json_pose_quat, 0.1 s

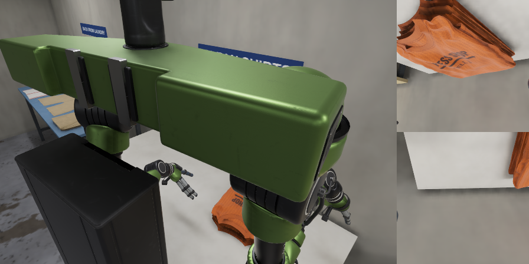R 575 -311 300, 44 8 -90, 0 100 9, 126, tips 0 -75 146, 12 74 147, -12 74 146. L 459 255 219, 47 -53 -71, 75 67 0, 126, tips 0 75 145, 12 -74 147, -12 -74 147. Base. Camera -230 -293 1017, 70 51 -50, 59 -81 -1
{"right": {"position": [0.575, -0.311, 0.300], "rotation": [0.224, 0.009, 0.974, 0.043], "gripper": 0.126, "thumb": [0.000, -0.075, 0.146], "index": [0.012, 0.074, 0.147], "middle": [-0.012, 0.074, 0.146]}, "left": {"position": [0.459, 0.255, 0.219], "rotation": [0.347, 0.378, 0.844, -0.157], "gripper": 0.126, "thumb": [0.000, 0.075, 0.145], "index": [0.012, -0.074, 0.147], "middle": [-0.012, -0.074, 0.147]}, "base": [0.000, 0.000, 0.000]}

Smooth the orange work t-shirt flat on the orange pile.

{"done": true}
